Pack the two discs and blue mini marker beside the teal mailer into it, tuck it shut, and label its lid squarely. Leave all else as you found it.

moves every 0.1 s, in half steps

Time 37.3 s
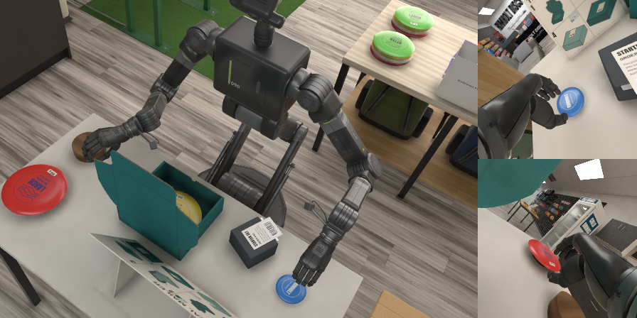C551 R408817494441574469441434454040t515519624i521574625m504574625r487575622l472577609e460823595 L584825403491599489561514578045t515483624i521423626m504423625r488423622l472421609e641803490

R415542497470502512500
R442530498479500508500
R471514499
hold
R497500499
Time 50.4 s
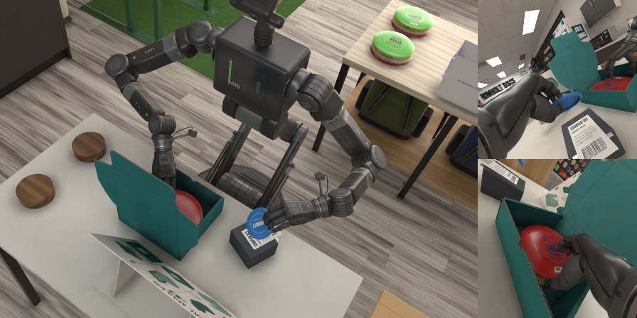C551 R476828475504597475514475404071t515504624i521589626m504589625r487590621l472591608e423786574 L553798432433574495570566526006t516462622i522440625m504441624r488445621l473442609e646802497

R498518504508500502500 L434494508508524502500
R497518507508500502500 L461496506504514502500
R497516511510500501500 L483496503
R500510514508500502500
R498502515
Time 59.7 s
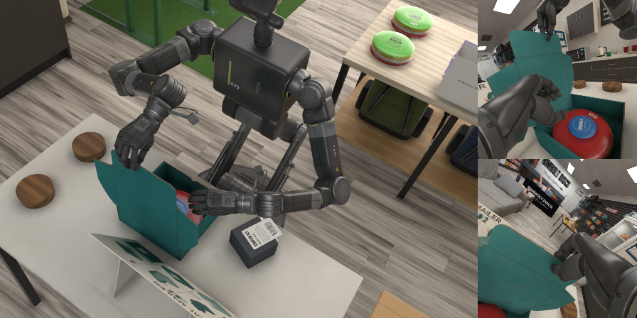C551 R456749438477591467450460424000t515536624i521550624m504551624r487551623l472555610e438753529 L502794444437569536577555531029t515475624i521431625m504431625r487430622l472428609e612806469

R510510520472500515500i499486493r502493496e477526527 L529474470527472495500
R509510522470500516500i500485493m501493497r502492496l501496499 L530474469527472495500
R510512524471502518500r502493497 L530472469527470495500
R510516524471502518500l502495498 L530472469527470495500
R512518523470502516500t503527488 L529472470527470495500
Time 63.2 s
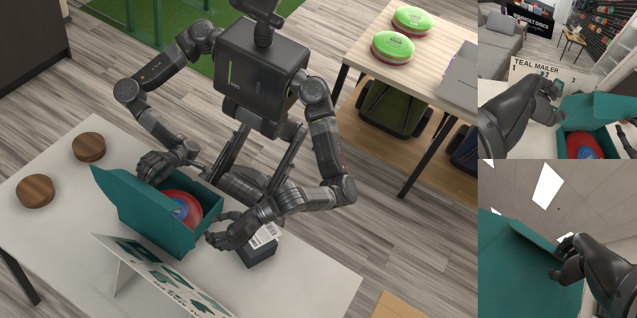C551 R463782447446517418490402485036t515524624i521574624m504575624r488570622l472571609e435787546 L510769406424557530537499593029t515475624i521431625m504431625r487430622l472428609e609786453

R520478535i500496502m499497500
R526464545i500496501m500496500e492492505
R519464542502500496500i500497500m500495500r500499500
R507472531506500494500i500497500m501495500
R496478524512498485500i500499500
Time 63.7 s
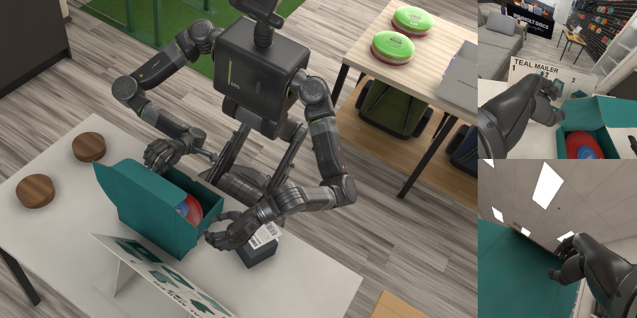C551 R468776456446521418488402483031t515524624i521570625m504570624r488570622l472572609e433786547 L510769406424557530537499593029t515475624i521431625m504431625r487430622l472428609e609786453

R488474526518496479500m500499501
R485468533523496473500
R483464537524496471500e476472518
R483466537526496470500
R479468534526494470500
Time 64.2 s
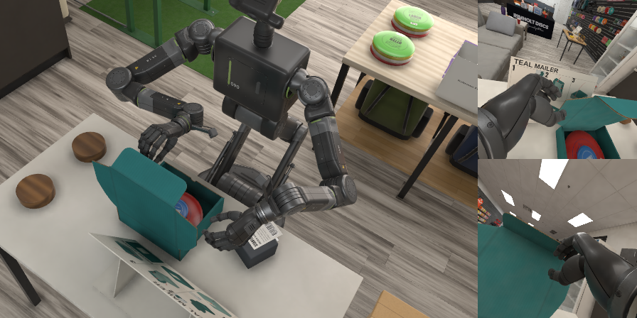C551 R465770463457546423468412465030t515524624i521569625m504569625r488570622l472572609e428781552 L510769406424557530537499593029t515475624i521431625m504431625r487430622l472428609e609786453

R473474529523494469500
R463480521518494468500
R455490512513492464500
R447496505509490461500e470478561
R440498502507490462500
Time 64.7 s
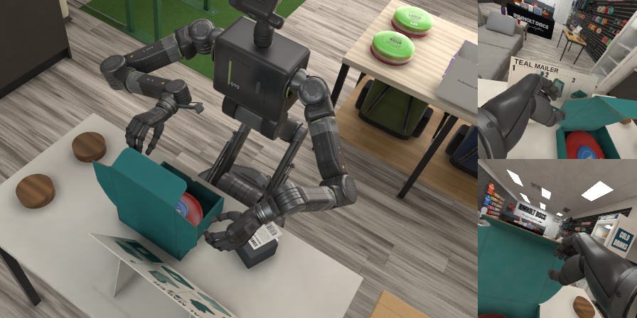C551 R457767467479566428447431451030t515524624i521569625m504569625r488570622l472572609e422776563 L510769406424557530537499593029t515475624i521431625m504431625r487430622l472428609e609786453

R439498501507490462500
R439502501506488461500
R439502501506488461500
R439502501506490461500
R441500499507490462500
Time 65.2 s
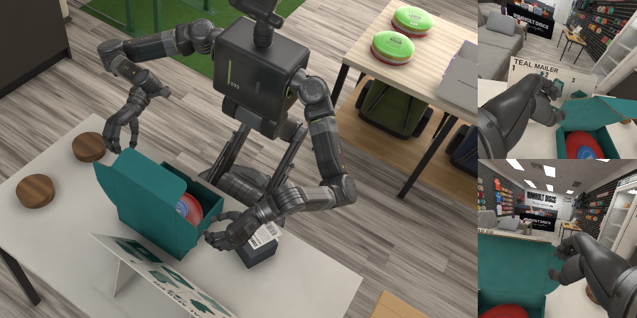C551 R443768467509572431433453443030t515524624i521569625m504569625r488570622l472572609e417772579 L510769406424557530537499593029t515475624i521431625m504431625r487430622l472428609e609786453

R441502499507490462500
R440502498504490462500
R440502498506490461500e493478530
R441504499506490461500
R441502499507490462500
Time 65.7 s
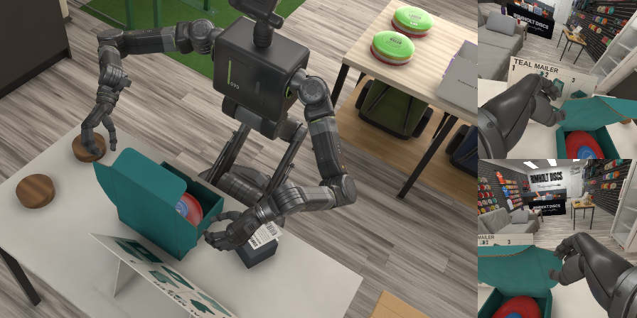C551 R429769467538568437427480435030t515524624i521569625m504569625r488570622l472572609e416767587 L510769406424557530537499593029t515475624i521431625m504431625r487430622l472428609e609786453

R442504498505490464500
R450502499505492466500
R465502501503494475500
R479500501502496485500
hold
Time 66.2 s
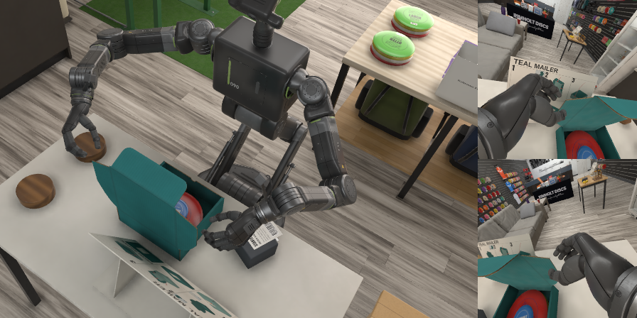C551 R418770467558557442429500430030t515524624i521569625m504569625r488570622l472572609e416767587 L510769406424557530537499593029t515475624i521431625m504431625r487430622l472428609e609786453

hold
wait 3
R503498501 L503498501
hold
L506498501
R503498501
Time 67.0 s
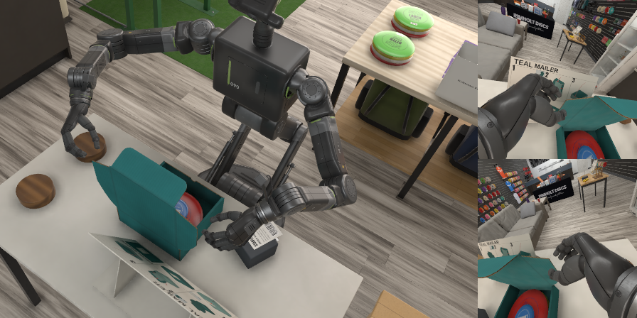C551 R418770467558557442429501430030t515524624i521569625m504569625r488570622l472572609e416767587 L510769406424557530537499593029t515475624i521431625m504431625r487430622l472428609e609786453

hold
hold
R502500496500498500500 L494502501498502501500
R505504490500496500500 L487506499498504501500
R509512478500492500500 L475512497500508500500
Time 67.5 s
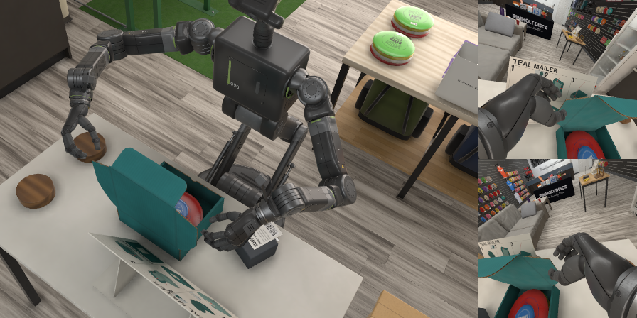C551 R419770465559557443430501429030t515524624i521569625m504569625r488570622l472572609e416767585 L509770406424557531538500593029t515475624i521431625m504431625r487430622l472428609e608787453

R513518468500490500500 L467516497500508500500
R518522468500492500500 L463520502500508500500
R522522472 L467522507
R527522479498498501500 L470522512500502500500
R526520481 L475520516
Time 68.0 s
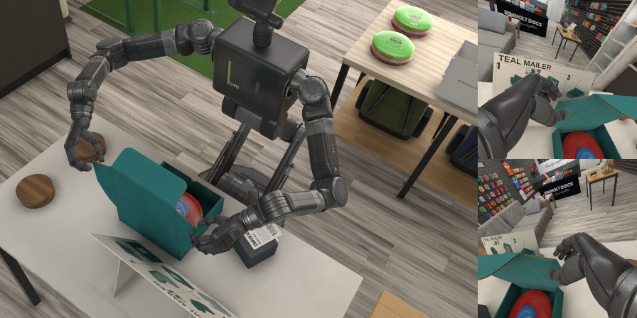C551 R423776458562557446434501425030t515524624i521569625m504569625r488570622l472572609e417771578 L501775407426557535543500591029t515475624i521431625m504431625r487430622l472428609e602789453

R520514487 L480514513
R515508490 L486508509
L493502504
hold
hold
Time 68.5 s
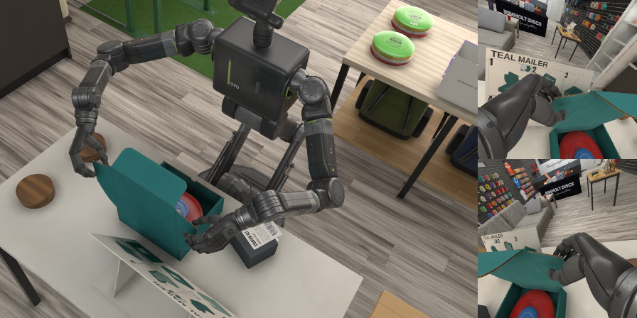C551 R426778456562557446434500425030t515524624i521569625m504569625r488570622l472572609e418772576 L498778408426557535542500591029t515475624i521431625m504431625r487430622l472428609e600790454

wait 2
Rt500502500i500499500m500497500r500497500l500497500 Lt500497500i500503500m500503500r500503500l500503500
Rt500505500i500497500m500495500r500495500l500494500 Lt500495500i500505500m500505500r500505500l500505500
Rm500495500r500495500 L501498502i500505500m500505500r500505500l500505500
Rt500504500i500497500m500495500r500495500l500495500 Lt500496500i500505500m500505500r500506500l500505500
Rt500504500i500497500m500495500r500495500l500495500 Lt500496500i500505500m500505500r500506500l500505500
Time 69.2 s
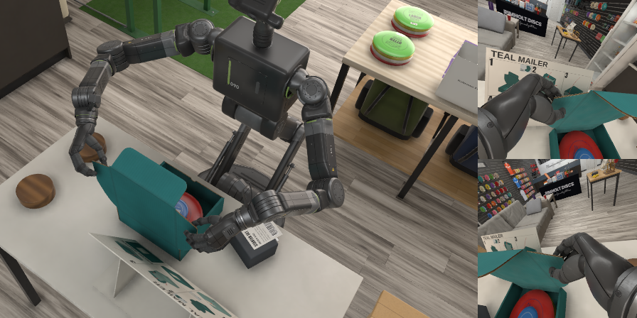C551 R426778456562557446434500425021t515529624i521566625m504563625r488564622l472566609e417772576 L498778408426557535542500591019t515470624i521437625m504437625r487436622l472434609e600790454

Rt500504500i500497500m500495500r500495500l500495500 Li500505500m500505500r500506500l500504500
Rt500504500i500497500m500495500r500495500l500496500 Lt500496500i500505500m500505500r500506500l500504500
Rt500504500i500497500m500495500r500495500l500496500 Lt500496500i500505500m500505500r500506500l500504500
Rt500504500i500496500m500495500r500495500l500496500 Lt500496500i500506500m500505500r500506500l500504500
Rt500504500m500495500r500495500l500496500 Lt499496500i500506500m500505500r501505500l500504500
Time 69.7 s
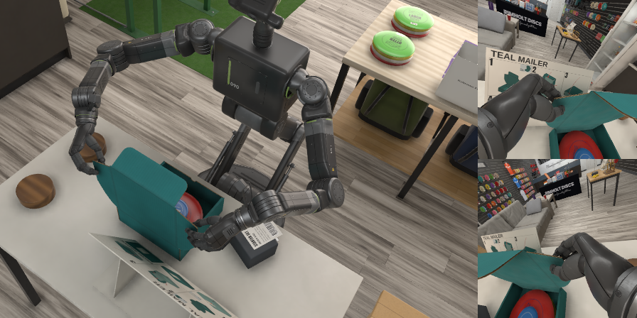C551 R426778456562557446434500425008t515535624i521561625m504555625r488556622l472558609e417772576 L498778408426557535542500591005t516465624i521445626m504445625r487446622l472441609e600790454

Ri500496500m500495500r500495500l500495500 Lt499496500i500505500m500505500r501501499l500505500
Rt500499500i500496501 Lt500495498i500503498m500501499r501503499l501507500
Ri500496500m500499499r500500499 Lt502483493i499508495m500503497r500504498
Ri500495500 Lt504472487i499513493m500506496
Rt500503500m500499500r500499500l500498500 Lt504471486i499514493m501507496r501505498
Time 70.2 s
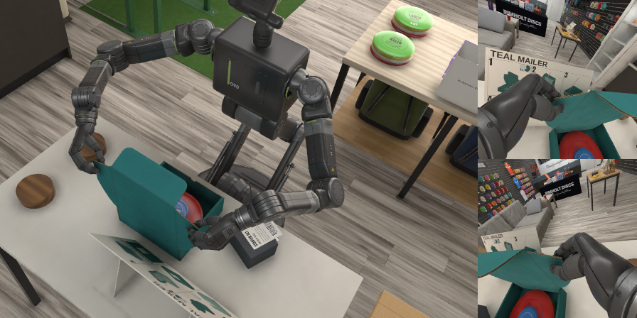C551 R426778456562557446434500425004t515535625i521555626m503552625r487553621l472553609e417772576 L497778409426557535543500590000t515461623i521449624m504448625r487447622l473449609e600790454

Rt501514496i500494498m501495499r500499500l500496500 Li499515493m501508496l500501500
Rt502525490i499489495m501492497r501497499
Rt504531485i499486493m501489494r501495498
R501498502 Li502516493
R501500502500504500500i500486493m501488493l500499500 L504500500500496500500
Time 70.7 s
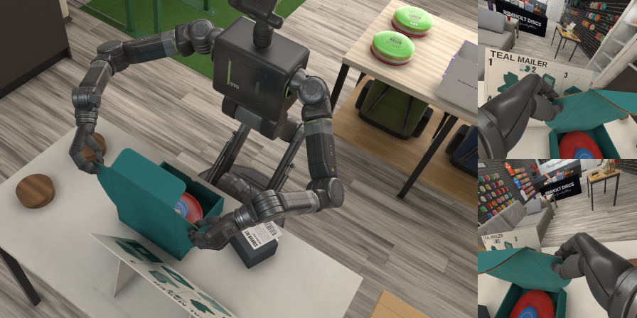C551 R426778456562557446434500425000t516539624i520551624m503551626r488552622l472550609e418772576 L497778409426557535543500590000t515461623i517449624m504448624r488448622l473450609e600790454

R502502503502510499500 L504502502500490500500
R504504507503518501500m503488494e496492512 L507506507500482500500
R508506509503524501500t502530485 L507506512502476499500
R512504511500528500500 L509508514502472499500
R515504512500530500500 L508506516502470499500
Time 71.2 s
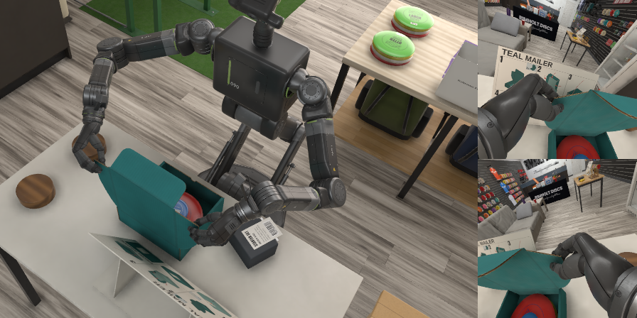C551 R426779457553557437424500435000t517539624i525550624m506551626r488553622l472549609e417771579 L498778410421557523529501596000t515461623i517449624m504448624r488447622l473450609e602793455

R517504513502530499500r501494497 L509508518502470499500
R517504513502530499500 L507506519502470499500
R519504512501530497500 L506506520502470499500
R522504509501530497500 L504506521503470498500t503472487r500507497
R524502508502530499500 L502506525503470498500
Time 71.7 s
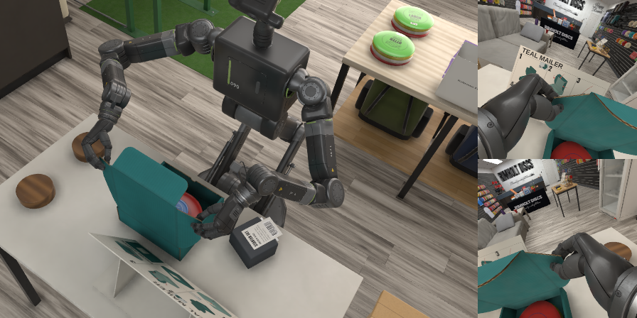C551 R429779460536557426410500456000t517539624i525550624m507552626r488554622l472549609e418775580 L500778413418557503504501600000t515461623i517449624m504448625r487446622l473450609e602797458

R527502509502530499500 L500506526502470499500
R529502505501530497500 L498506527502470499500
R531502504501530497500 L495506527502470499500
R534500502499530498500t502529486m498487493r501492496e515512453 L492504529503470501500e455512504
R538498500500530500500 L489504531503470501500e451508505
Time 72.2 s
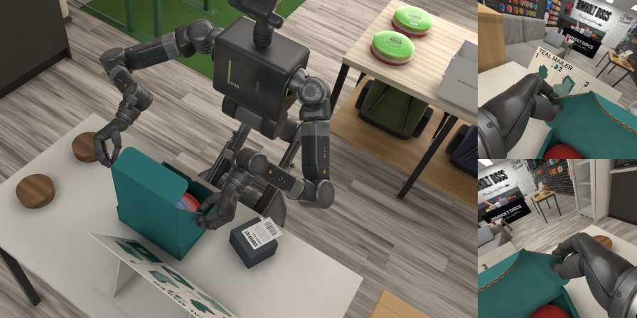C551 R433779462516557420402500481000t517539624i526550624m506551626r488553621l472549609e420779572 L500778418420557482479501598000t514461623i517449625m504448625r487447622l473450609e594801460

R539498499500528500500 L484502531503470501500i502517492
R540498496501526497500i494485493m500487493r500496498 L482502532502472499500
R536496497501520497500 L484500527502478499500
R527496497500514500500 L486498523502486499500t501473487i498514494
R516498499500508500500t503529486i499485493r500499500 L490498514501494502500
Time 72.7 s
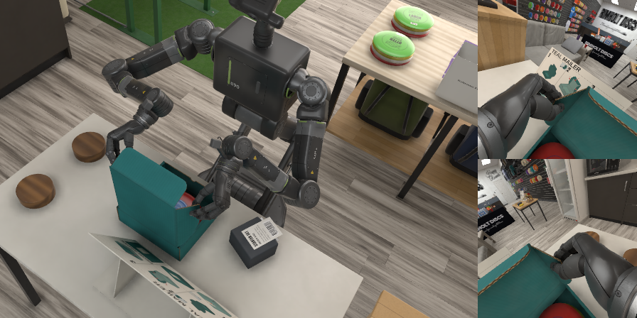C551 R440778461499557418400500501000t517539624i520552625m504550625r488549619l472549609e425781560 L498778423426557466458500591000t516461623i521448625m505449624r487450621l473450609e583802461

hold
Li500517492
hold
Li501518491r501502499
R510498501502496499500t501515494i499492497m501494497 L496500509502504499500t500486495i501510496m500503499r500501500
R514496508503492498500t500501500i500499500m500499500 L501498516503508498500t501500500i501500500m500500501r499500500
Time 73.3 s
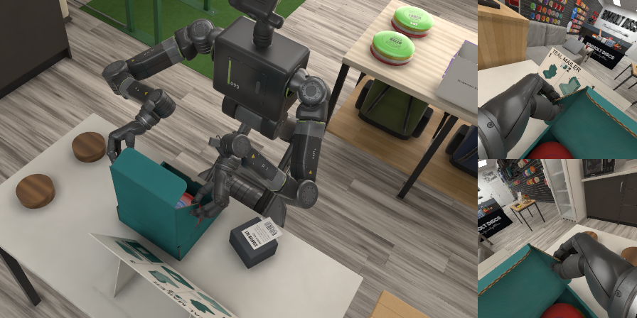C551 R440778462498557418400500503000t517539624i521552625m504550626r488549620l472549609e425781559 L498778424425557465458500591000t515461623i518448625m504448624r487450621l473450609e582802461

R517496508503488498500t500499500i500501500m500501500r500501500l500501500 L500498519503510498500t500501500i500499500m500499500r500499500l500499500
R518496505501488497500t500499500i500501500m500501500r500502500l500502500 L497498518502512499500t500501500i500499500m500498500r500498500l500498500
R520498502499482498500t500498499i500501499m500501499r500503500l500503500 L495498518500518500500t500502500i500499500m500498499r500497500l500497500
R519498500500470500500t500497500i500501499m500501499r500504500l500504500 L493498516500528500500t500503500i500499499m500498499r500497500l500496500
R517498501500462500500t499492500i500507499m500510499r500511501l499513501 L493498516500536500500t500508500i500491499m500491500r500489500l500490500e542496495
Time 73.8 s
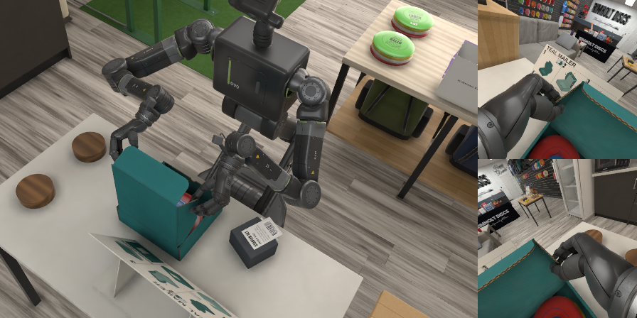C551 R443778463509558419401501490006t517536624i521559626m504554626r488551620l473552609e423781563 L497778428422558476470499595005t515464624i518442626m504444625r487447621l473447609e585803462

R517498501500460500500t499486500i500513499m500517498r499517502l499516500 L492498514501540502500t500513500i501483499m500486500r500484500l500482500
R517498501499460498500t499483500i500516498m500519499r499520502l500519500e481484545 L494498513501542502500t500517501i502481498m500484501r500481501l499483501
R516498499500458500500t499487500i499516498m500514500l500514500 L493498511501542502500i502484497m500489500r501487501l500485500
R513498499500458500500i499511498r500509500l501511500 L495498510500540500500i503490498m500490500r501491500l500490500
R512498497500458500500t499498500 L493500511500540500500i503495500m500494500
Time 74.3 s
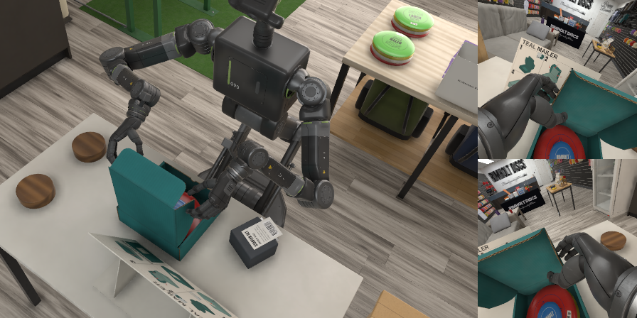C551 R448778463535558427410501457049t515517624i520585623m504577625r487575622l472576609e419778574 L495777431419558503503499600047t515482625i520416623m504423625r488425622l472423609e596801460

R510500496501460497500i501499500 L495500508500540500500t500501500i503500501r500498500
R510500496501460497500i501494501r500501500 L493500507501540502500i502505501m500501500
R504498500499466498500i501491502 L498498501502534503500i501508501m500503500
R492498505496478498500i501489502 L510496494502522503500i501508501
R472496515494486494500i502490501 L526494481504514507500i501508501
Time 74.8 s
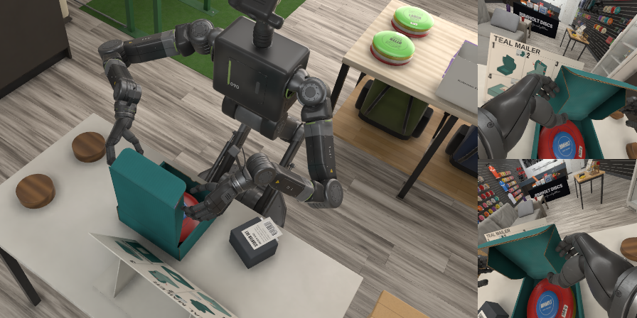C551 R449778463555557439425502434048t515517624i520582625m504577625r487577622l473579609e418774581 L495778432422557527531498595048t515483625i522418624m504423625r488423622l472421609e602798459

R452494525494486490500i502492501 L545494467505514511500i501507501
R436494530491484486500 L557494455507516515500i500506501
R429492530490484488500 L561492450507516515500
R431492518491484489500i499500500 L547492447506516513500i499500500
R440492498492486491500i499502500 L524492447505514511500i499498500
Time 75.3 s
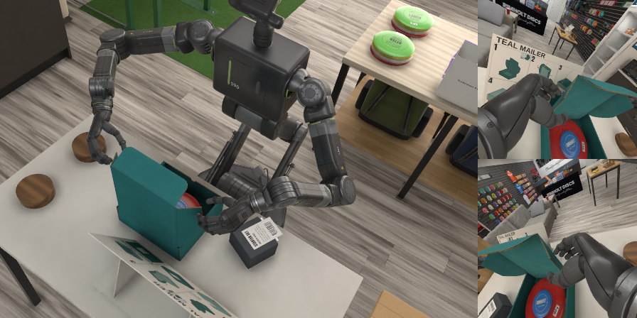C551 R435776469568547443435503424044t515517624i522574626m504577625r487577622l473579609e417771592 L507776422421547540543497590044t515483625i522426626m504423625r488423622l472421609e612796460

R455494477496488493500e502506473 L499494449504512507500
R466494460498490497500i500502500 L481494451502508503500
R474492459 L476494458500506500500
R485494469500496500500 L479496471500504500500
R494494483 L489494486
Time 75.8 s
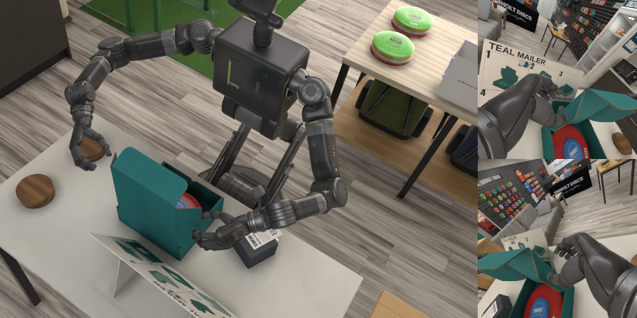C551 R426775462573544448441504420046t515517624i521577626m504577625r487577622l473579609e417773582 L503775411423544547550496586044t515483625i521424626m504423625r488423622l472421609e603793456

hold
L501496502
hold
hold
hold
R501498502
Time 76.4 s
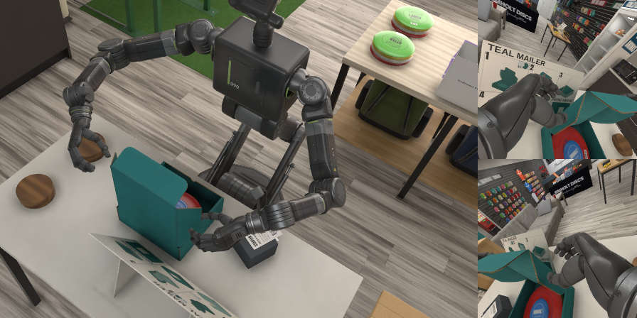C551 R425775461573544448441504420046t515517624i521577626m504577625r487577622l473579609e417773581 L503775410423544546550496586044t515483625i521424626m504423625r488423622l472421609e602793456

R503498501498498501500t500494500i500506500m500505500r500506500l500506500 L498498504500502500500t500505500i500495500m500495500r500495500l500495500
R508498497498496501500 L492498505498504501500t500506500i500493500m500494500r500494500l500494500
R515498490498492501500m500504500 L482498509498508501500
R524498482498488501500m500502500 L472498513498512501500
R531498478498484501500 L468498517498516501500
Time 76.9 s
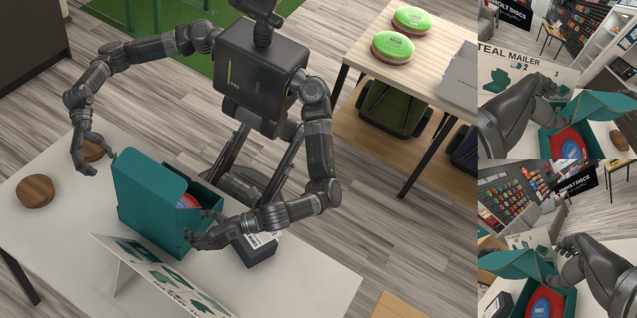C551 R429775458576544452446502416057t515511624i521583626m504583625r487583622l473585609e418774578 L498775412426544551556498583056t515488625i521417626m504417625r488417622l472415609e599793455

R536498478498482501500 L466498521498518501500
R538496481498482501500 L467498523498518501500t500501500
R539496483500482500500 L468498527500520500500
R540498484500480500500t501500501 L469498529500520500500
R539498487500480500500 L469498529500520500500
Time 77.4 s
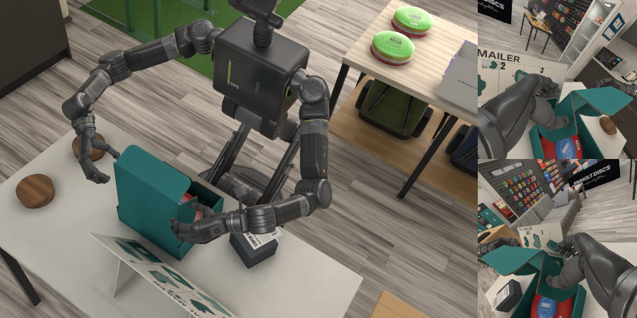C551 R438775454583544465461502408058t514510624i521583626m504583625r487583622l473585609e420776568 L491775419435544562569498573058t514490625i521417626m504417625r488417622l472415609e591791453

R536498489500482500500t502501500 L474496526500518500500
R528498492500486500500t502500500 L481496522500514500500
R518496496t503500500 L490496514500508500500
Lt503499500
R506496501500500500500t504501500 L500498504
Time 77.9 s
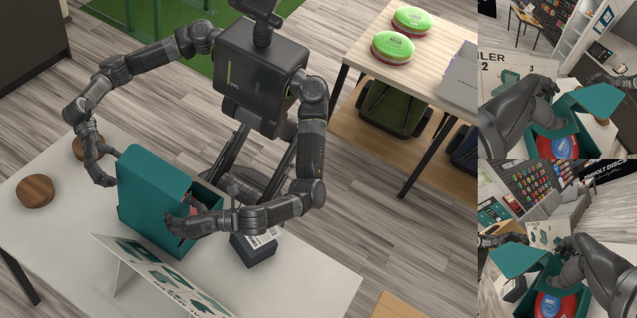C551 R442775452586544472468502405058t513510624i521583626m504583625r487583622l473585609e422777563 L488775422441544568575498566058t513490624i521417626m504417625r488417622l472415609e585790453

Lt504498500
hold
R502498503 L502498503499498503500t505498500
R506502510495500503500t505501500 L506502510496498505500
R513506520488500507500 L513506520488498507500
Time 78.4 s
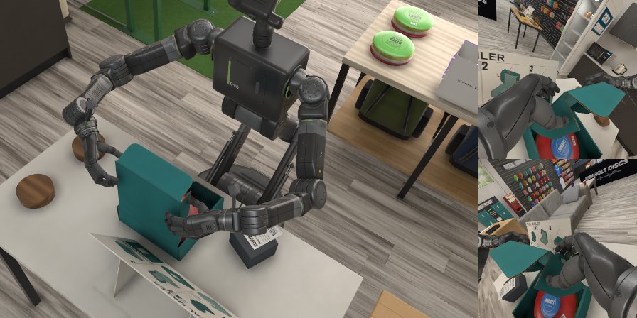C551 R443776453585544472469500405057t515511624i521583626m504583625r487583622l473585609e422777563 L488775423440544567575501566057t515489624i521417626m504417625r488417622l472415609e586791453

R525510536480502513500e494522551 L523510537480498513500t504499500
R533516548472502515500e493528568 L529516550473500517500
R538520557467500519500t502500501 L534520559468500520500
R538522557466500521500t501500501 L534522559466500521500t501500500
R535524556464500522500t500500501 L535524556464498522500t499500500
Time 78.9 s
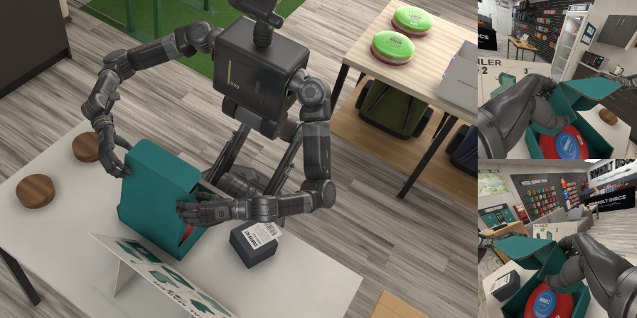C551 R450780464577549460471472409057t518511625i521583626m504583625r487583622l473585609e421784579 L495780434433549556572528563057t518488624i521417626m504417625r488417622l472415609e598802462

R535528556466500521500t499500500 L534526554466500521500e555548558
R533532553465500520500 L533532553466500521500
R533536548465500520500t498500500r500499500l500499500 L531536549466500521500t499500500i499501500
R531542546466500521500t499505500i500497500m500498500r500495500l500495500 L530542547466500521500
R530546545466500521500t499509499i500494500m500497500 L529544546467500523500t499500500
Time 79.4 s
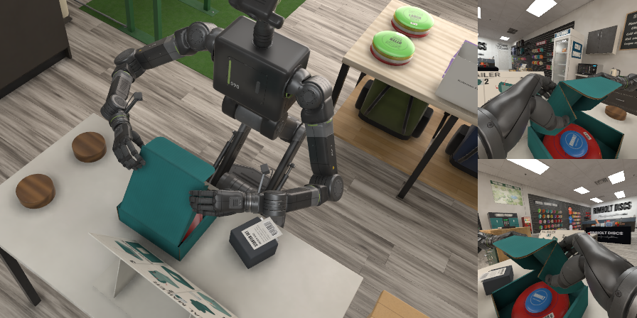C551 R458789476568550446479442421056t516512625i521583626m504582625r487580622l473581609e428795594 L503788446423549541564558550057t516489624i521416626m504417625r488417622l472415609e609814477

R528548541466500521500t500509499 L525548543467500523500i500502499
R526554538465498520500t500507499m500497500r500497500l500497500 L523552540466502521500
R523554533468498520500t500504500m500497500r500496500l500496500 L520552535466502521500t499500501
R519554530468500520500t501502500 L518552529468500520500
R515544524475500516500t501501500 L514544522475500516500i500500501
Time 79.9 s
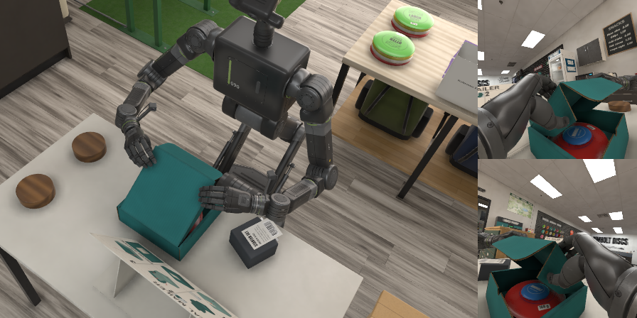C551 R463801484559544433492420441050t515515624i521581626m504579625r487576622l473576609e447814602 L509801454414544528551580531058t515491625i521418625m504417625r488417622l472415609e610825497

R511532514482500509500t501500500m500499500r500499500 L510530515483500511500t500498500
R506516506490500504500i500498500 L503516508
Rt501500500
Lt501497500
Rt501500500
R500500500
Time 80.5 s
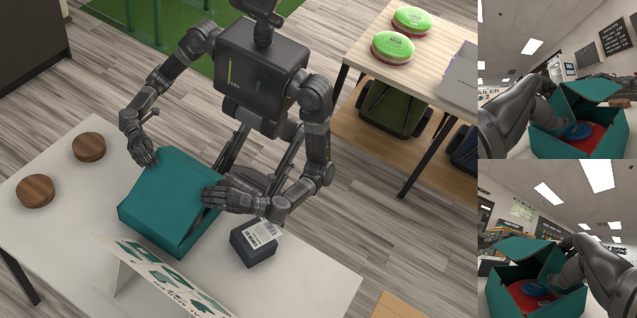C551 R464804485558542430495416445051t514514624i521581626m504579625r487575622l473576609e455819603 L509804455413542526548583527058t514490625i521418626m504417625r488417622l472415609e609827503

R499500503503496501500t501499500i500499500m500501500r500501500l499501500 L502498499502502499500t502501500i500496500m500496500r500496500l500496500
R498498504508492497500t501497500i500502500m500503500r500505500l500503501 L504496500505508497500
R495494510513486494500t501494500i500504500m500506500r500507500l500510500 L511494498509514492500t502501500
R492490517520480490500t501494500i500505499m500506500r500510500l500511500e448462500 L518490498515522486500t502501500
R492484521526476488500e440452502 L521484503522524482500
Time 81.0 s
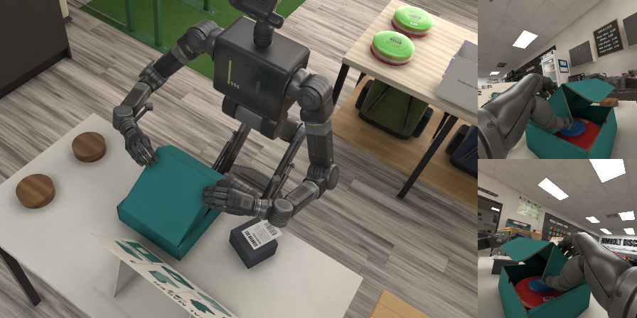C551 R463803488567546442498423437063t514508624i521586625m504586625r487585622l472588609e449815603 L512803455420546539557578526064t515492625i521414626m504413625r488413622l472411609e611824497

R500478523532478487500t502497501 L521478511527522479500t502501499
R510470527534484486500t502499500 L519472519529518475500t500501500
R518464529536490487500t501500500 L519466526529512475500t499500500
R521462527538492485500t500501500 L516462533531508474500
R525464525537492484500 L514462534529508475500
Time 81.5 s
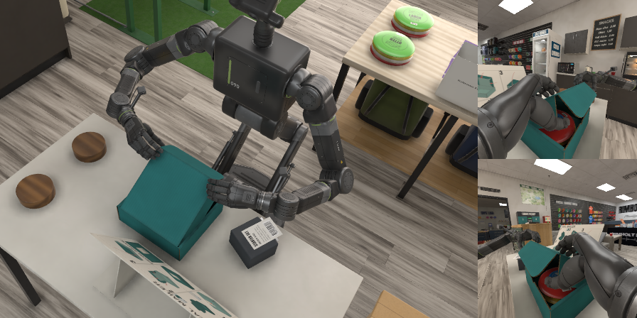C551 R467796495579550465498446416065t516507624i521587625m504587625r487588622l472589609e435801607 L517795462436549559576555535064t515493624i521414626m504413625r488413622l472411609e620816486

R530470514528494487500 L501470532524506478500
R539482494517496494500 L480482532515504486500
R541494479504498500500r501498500 L463494528502502496500r500501500
R533504474492498505500 L462504519492502505500
R518514477481500512500 L471514506481500512500
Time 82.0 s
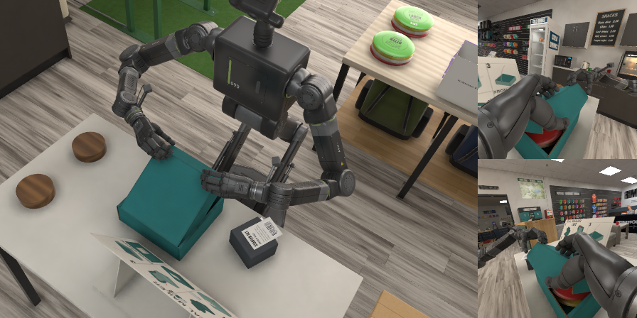C551 R475793493581551471499451413065t516507625i521587625m504586625r488587622l472589609e431797603 L512793468441550563580549535064t515493624i521414626m504413625r488413622l472411609e620813482

R503520479475500516500 L480520494475500516500r500501500
R494524480473500517500e523534488 L485524483473500517500
R489524479475500516500t498501500r499499500 L487522480475500516500
R489520479480500513500r499500500 L488520481480500513500
R490514485486500509500 L490514485486500509500
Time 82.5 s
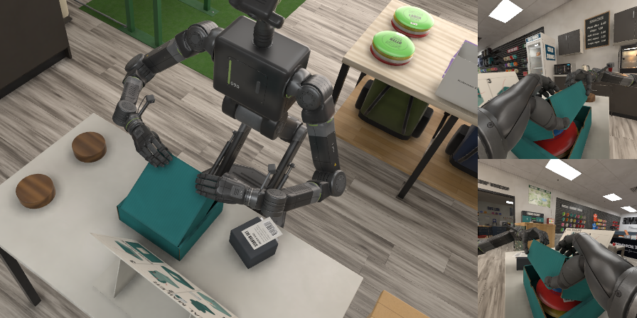C551 R473799487574554460507435424065t516507625i521587625m504587625r487586622l472589609e436805599 L508799465435554553572565524064t515493624i521414626m504413625r488413622l472411609e614818485

R494508490492500505500 L494508490492500505500
hold
Rt497500499
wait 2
Rt497500500
Rt496500500 Lt499500500
hold
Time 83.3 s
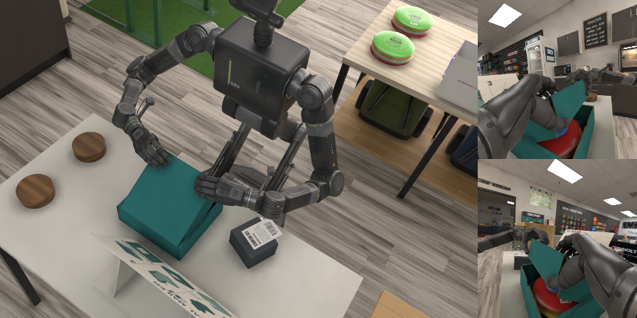C551 R473800487573554459507434425064t516508624i521587625m504587625r487586622l472589609e438807598 L507799464434554552571567522064t515493624i521414626m504413625r488413622l472411609e612819486

L499500498
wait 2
Rt497499500
hold
R500500500
R501506502497500502500 L501506502497500502500
